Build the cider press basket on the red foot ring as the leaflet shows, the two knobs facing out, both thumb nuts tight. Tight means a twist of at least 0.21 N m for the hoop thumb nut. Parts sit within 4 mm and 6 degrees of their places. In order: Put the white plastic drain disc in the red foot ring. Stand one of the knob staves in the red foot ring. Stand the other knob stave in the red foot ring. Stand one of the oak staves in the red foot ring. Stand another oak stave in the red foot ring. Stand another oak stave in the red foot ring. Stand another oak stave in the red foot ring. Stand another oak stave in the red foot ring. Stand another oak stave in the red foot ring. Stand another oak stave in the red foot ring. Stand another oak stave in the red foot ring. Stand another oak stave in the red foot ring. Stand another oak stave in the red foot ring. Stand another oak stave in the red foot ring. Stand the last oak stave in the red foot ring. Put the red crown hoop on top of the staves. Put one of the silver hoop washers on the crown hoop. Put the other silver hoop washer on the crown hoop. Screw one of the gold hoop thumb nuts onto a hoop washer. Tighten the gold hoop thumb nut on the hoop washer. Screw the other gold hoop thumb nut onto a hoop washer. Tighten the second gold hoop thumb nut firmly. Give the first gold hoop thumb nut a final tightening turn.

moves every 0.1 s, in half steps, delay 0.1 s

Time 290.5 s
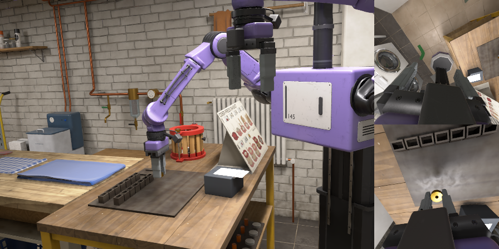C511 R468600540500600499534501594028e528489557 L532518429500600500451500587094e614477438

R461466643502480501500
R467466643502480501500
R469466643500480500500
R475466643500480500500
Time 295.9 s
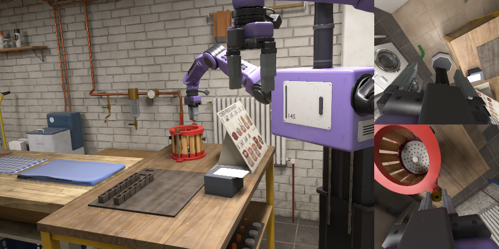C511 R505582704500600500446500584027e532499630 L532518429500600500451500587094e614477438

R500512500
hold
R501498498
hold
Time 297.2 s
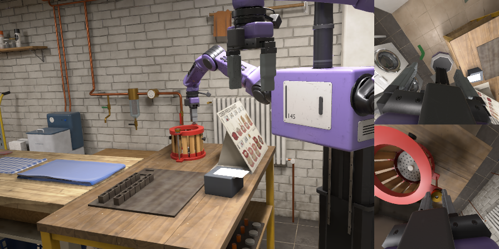C511 R505584704500600499487501599027e531500629 L532518429500600500451500587094e614477438

R499498497500642500500e480514489
R499498497500642500500
R499498497501642498500
R499498497501642498500
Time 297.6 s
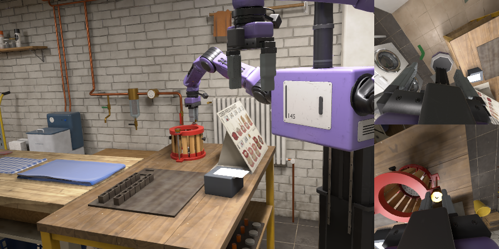C511 R505584704500600500559501581027e528502628 L532518429500600500451500587094e614477438

R499498497500642500500
R499498497500644500500
R499498497501644498500e486514491
R499500497501644498500
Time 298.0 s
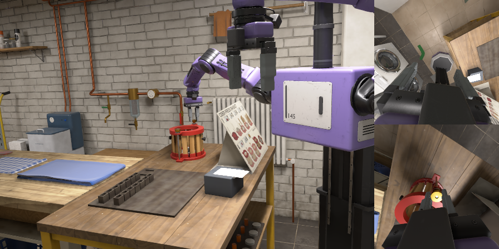C511 R505584704500600500599500516027e526503627 L532518429500600500451500587094e614477438

R499500497501642498500
R499500497500642500500
R499500497500642500500
R499500497500642500500e489512494
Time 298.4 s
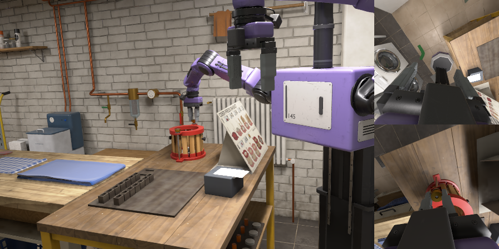C511 R505584704500600500582500443027e525505626 L532518429500600500451500587094e614477438

R499500497498642499500
R499500497498642499500
R499500497500644500500
R499500497498644499500
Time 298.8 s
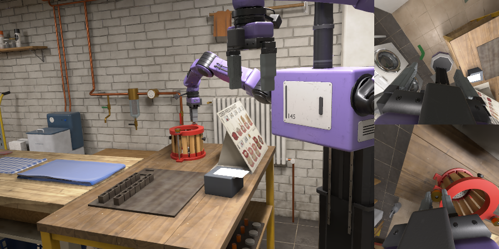C511 R505584704500600500519500402027e523507625 L532518429500600500451500587094e614477438

R499500497498636499500e494510498
R499500497498600499500
hold
hold
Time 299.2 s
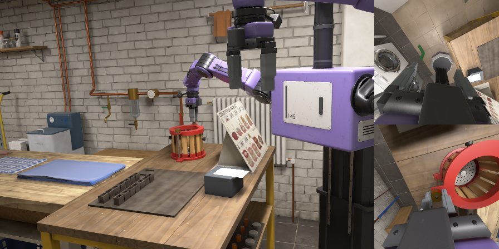C511 R505584704500600500453500412027e522508625 L532518429500600500451500587094e614477438

hold
R499498497500502500500
hold
hold
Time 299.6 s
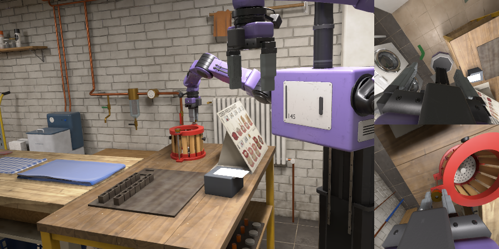C511 R505584704500600500448500415027e522508624 L532518429500600500451500587094e614477438

hold
R499500497500498500511
hold
hold
hold
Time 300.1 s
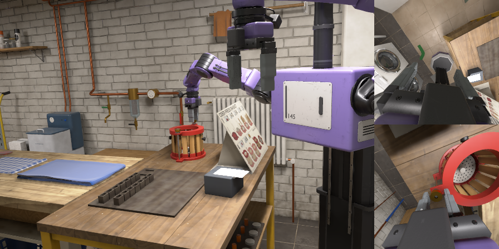C511 R505584704500600500448500414038e522508624 L532518429500600500451500587094e614477438

R502500501498494499500
R501500503498456499500
R500500500500414500500
R500500500500380500500
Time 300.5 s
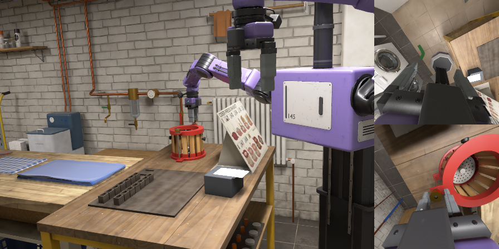C511 R505584704500600500453500412038e522508625 L532518429500600500451500587094e614477438

R501498498500364500500e503494503
R500498500500358500500
R500498500499356502500
R500500500499354502500
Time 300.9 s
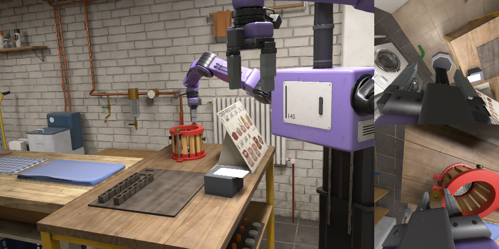C511 R505584704500600500518500402038e523507625 L532518429500600500451500587094e614477438

R500500500499354502500e507492504
R502500501500354500500
R500500500500356500500
R500500500500356500500
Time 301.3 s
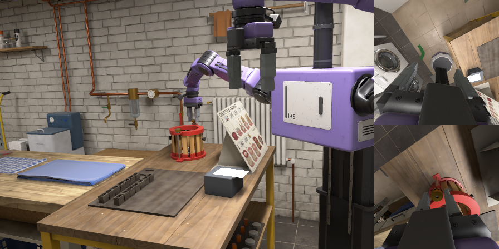C511 R505584704500600500583500444038e524505626 L532518429500600500451500587094e614477438

R501500498500356500500e507492504
R501500498500354500500
R503500499500354500500
R500498500500354500500
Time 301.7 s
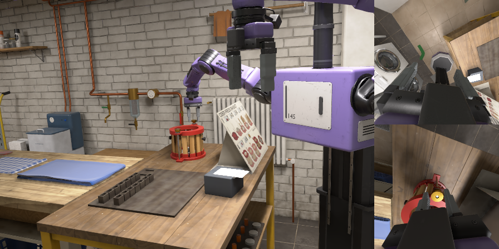C511 R505584704500600500598500518038e526504627 L532518429500600500451500587094e614477438

R500498500500356500500
R500500500500356500500e511492506
R500500500500356500500
R500500500500356500500
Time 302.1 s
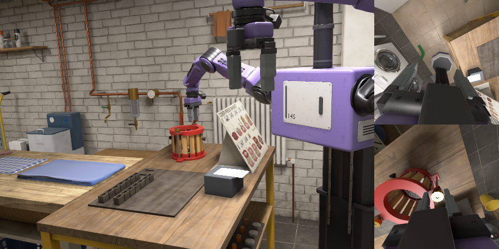C511 R505584704500600500556500583038e528502628 L532518429500600500451500587094e614477438

R500500500500354500500
R500500500500354500500
R502500501500354500500e514490509
R502498501500356500500
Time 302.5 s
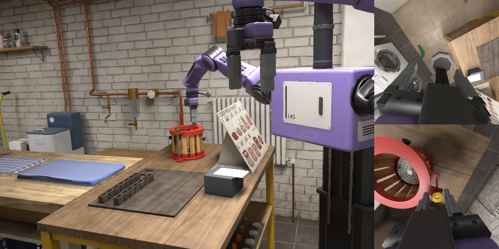C511 R505584704500600500481500598038e531500629 L532518429500600500451500587094e614477438

R500498500499356502500e506496502
R500500500499356502500
R500500500499356502500e503498499
R500500500500356500500e500500500
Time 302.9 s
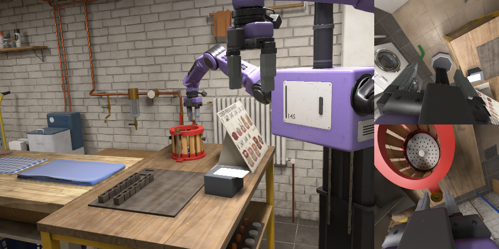C511 R505584704500600499417500556038e532499630 L532518429500600500451500587094e614477438

R500500500500362500500
R501500498500398500500
hold
hold
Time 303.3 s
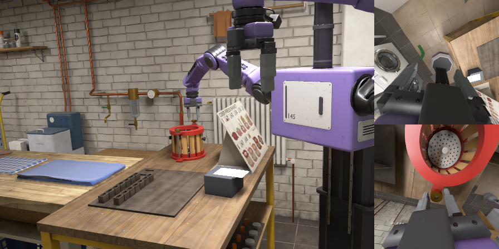C511 R505584704500600499401500487038e533499631 L532518429500600500451500587094e614477438

hold
R500498500500498500500
R500500500500500500462
hold
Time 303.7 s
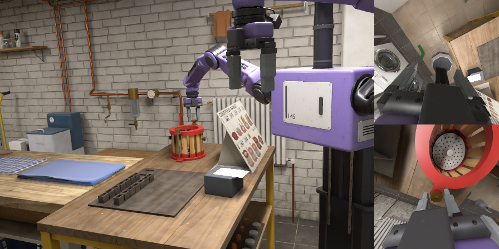C511 R505584704500600499403500476038e533499631 L532518429500600500451500587094e614477438

hold
hold
R498500499500506500500
R498500499500544500500
R498500499500588500500
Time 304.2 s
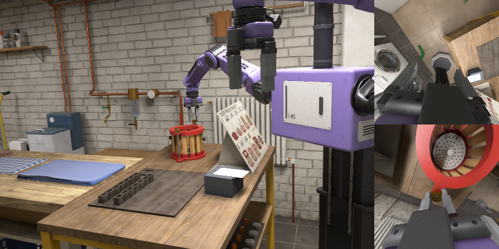C511 R505584704501600500403500477027e533499631 L532518429500600500451500587094e614477438

R498500499502624501500e479510487
R498500499502640501500
R500500500500644500500
R500500500500646500500
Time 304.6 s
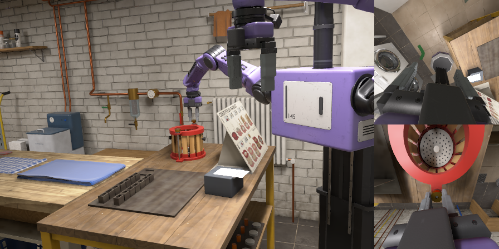C511 R505584704500600499405500530027e531500630 L532518429500600500451500587094e614477438

R500500500500646500500e480514489
R500500500501648498500
R500500500501648498500
R501500498501648498500
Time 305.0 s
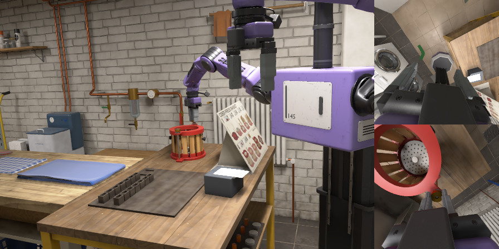C511 R505584704500600499455500589027e528502628 L532518429500600500451500587094e614477438

R501500498501648498500
R501500498501648498500e486514491
R501500498501648498500
R501500498501648498500
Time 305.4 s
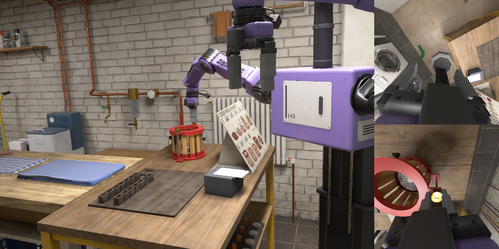C511 R505584704500600500533500595027e526503627 L532518429500600500451500587094e614477438

R501500498500648500500
R501500498500646500500e489512494
R501500496500646500500
R499500496500648500500
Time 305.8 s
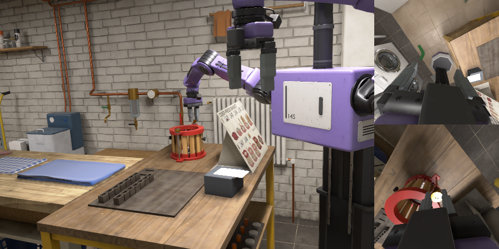C511 R505584704500600500591500542027e525505626 L532518429500600500451500587094e614477438

R499500496498648499500
R499500496498648499500e490512497
R499500497498648499500
R499500497500648500500
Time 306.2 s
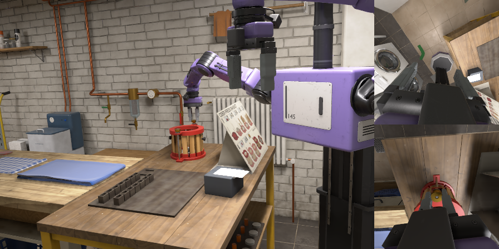C511 R506584705500600500594500465027e524506625 L532518429500600500451500587094e614477438

R499500497500648500500
R499500497500648500500
R497500497498646499500e494510498
R497500497498648499500
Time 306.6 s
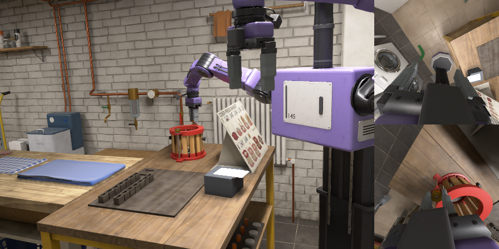C511 R506584704500600500540500408027e523507625 L532518429500600500451500587094e614477438

R497500497500648500500
R496500499500640500500
R496500499500602500500
R496500499500560500500
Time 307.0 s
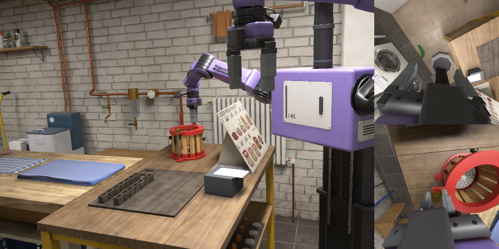C511 R506584704500600500463500407027e522509624 L532518429500600500451500587094e614477438

hold
hold
hold
hold
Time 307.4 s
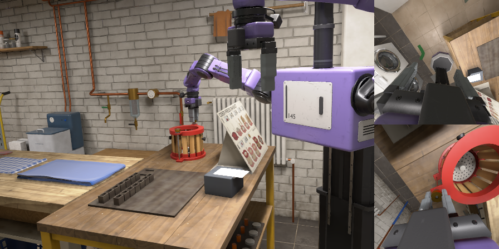C511 R506584704500600500440500420027e522509624 L532518429500600500451500587094e614477438

R498500499500498500511
hold
R500500500500492500500
R500500500500456500500e499502502
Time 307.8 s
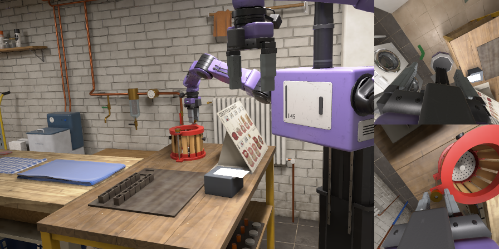C511 R505584704500600500440500420038e522509624 L532518429500600500451500587094e614477438

R500500500500414500500
R500500500500380500500e501500503
R500500500500362500500
R500500500500358500500
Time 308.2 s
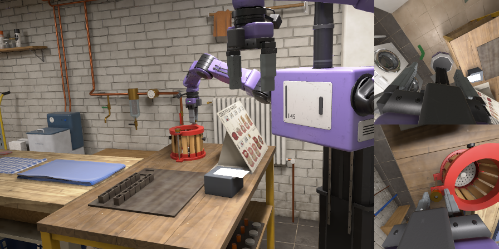C511 R505584704500600500471500404038e522509624 L532518429500600500451500587094e614477438

R500498500500356500500e503496503
R501500498498356499500
R503500499498354499500
R503500499498354499500
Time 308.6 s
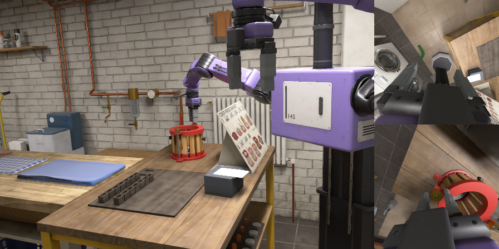C511 R505584704500600500546500411038e522508625 L532518429500600500451500587094e614477438

R500500500500354500500e504494506
R500498500499356502500
R500500500499356502500
R500500500500356500500e505494504
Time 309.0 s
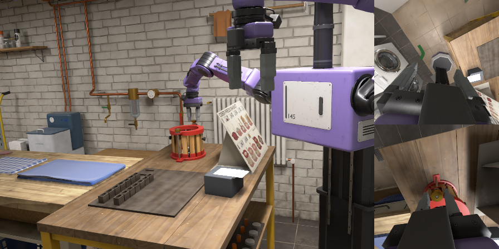C511 R505584704500600500595500470038e523507625 L532518429500600500451500587094e614477438

R500500500500354500500
R500500500500354500500
R500498500500354500500e507492504
R500500500500356500500
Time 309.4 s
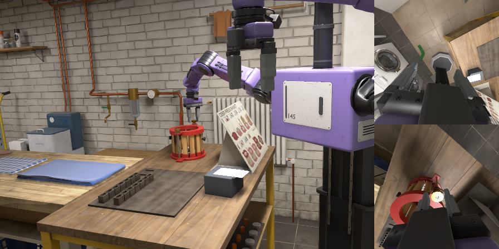C511 R505584704500600500589500546038e525505626 L532518429500600500451500587094e614477438

R500500500500356500500
R501500498500356500500
R503500499500356500500e509490505
R503498499500356500500
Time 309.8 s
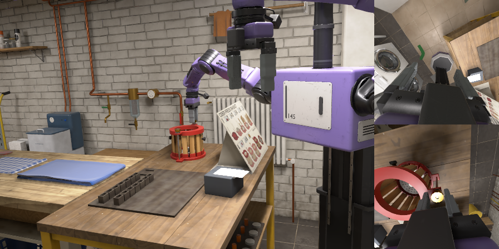C511 R505584704500600500530500595038e526504627 L532518429500600500451500587094e614477438

R500498500500354500500
R500498500500354500500
R500500500500354500500e512490508
R502500501500356500500
